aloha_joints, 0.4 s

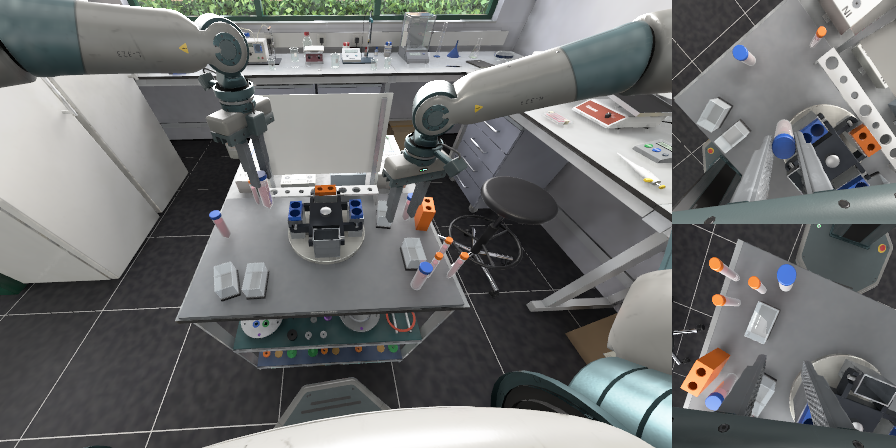R joints 124 43 -125 122 -75 69 59, 509 -232 187, 1 0 -100, -16 99 0, 50. L joints 116 26 -107 96 -68 83 -60, 607 110 263, -1 1 -100, 82 -57 -1, 29. Torso joints 727. Base. Camera 135 -12 600, 66 -9 -75, -14 -99 0
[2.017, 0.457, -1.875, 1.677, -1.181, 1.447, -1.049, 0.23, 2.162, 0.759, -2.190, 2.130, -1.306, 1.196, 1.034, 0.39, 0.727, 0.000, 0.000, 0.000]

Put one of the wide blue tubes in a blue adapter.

[1.966, 0.292, -1.864, 1.482, -1.181, 1.440, -1.073, 0.00, 2.154, 1.070, -2.153, 2.234, -1.397, 1.366, 0.823, 0.39, 0.727, 0.000, 0.000, 0.000]
